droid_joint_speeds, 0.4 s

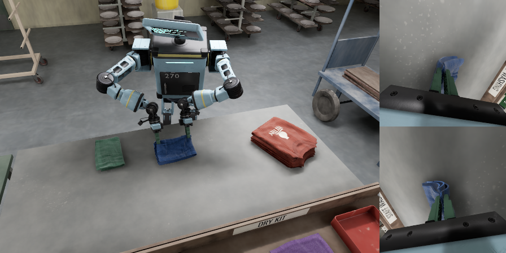R joints 103 37 -113 113 48 -57 -15, 489 -126 882, 43 15 -89, -85 -27 -46, 7. L joints 105 15 -116 113 53 -81 35, 432 58 881, 44 13 -89, 85 26 46, 8. Torso joints 477. Base. Camera 1621 26 2004, -75 3 -66, 1 100 3

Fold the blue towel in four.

[-0.25, 0.15, -0.03, 0.26, -0.75, -0.07, 0.38, 0.96, -0.13, -0.20, -0.16, 0.08, -0.34, -0.28, 0.36, 0.95, 0.000, 0.000, 0.000, 0.000]
